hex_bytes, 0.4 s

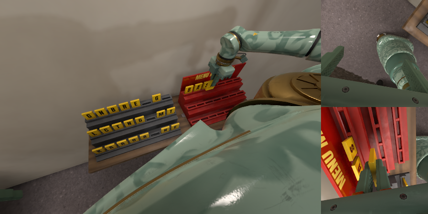R 268 428 439, 0 100 0, 32 0 -95, 8. L -427 385 -57, 0 100 0, 79 0 62, 110. Base. Head -38 56. Camera 1455, 0 83 56, 100 0 0

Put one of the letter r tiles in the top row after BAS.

B916397C7800800800FFF800800800800800800000800800800800800
